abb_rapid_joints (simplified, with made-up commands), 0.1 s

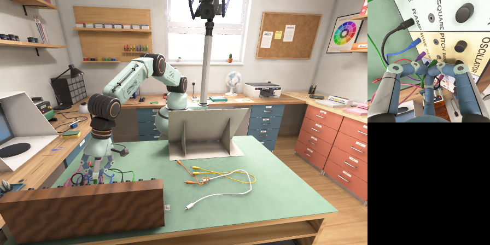R joints 26 57 53 -9 52 26, 631 -352 943, 13 -24 -96, 67 -69 26, 2, tips 0 -9 133, 6 3 130, -8 7 133. Torso joints 307. Base. Camera 1138 -112 1339, -92 13 -38, 13 99 1
MoveAbsJ [25.7,57.2,53.0,-8.6,52.3,25.6], v10, fine, tool0;
g_MoveTo 1.7;
Set_thumb [0.0,-9.4,132.7];
Set_index [5.9,3.5,130.2];
Set_middle [-8.0,6.5,133.2];
Set_torso [307.3];
Set_base [0.0,0.0,0.0];

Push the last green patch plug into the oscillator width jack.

MoveAbsJ [25.8,57.1,53.1,-8.6,52.1,25.6], v10, fine, tool0;
g_MoveTo 0.0;
Set_thumb [0.0,-5.6,130.3];
Set_index [4.9,3.4,129.7];
Set_middle [-3.5,1.9,129.3];
Set_base [0.0,0.2,0.0];
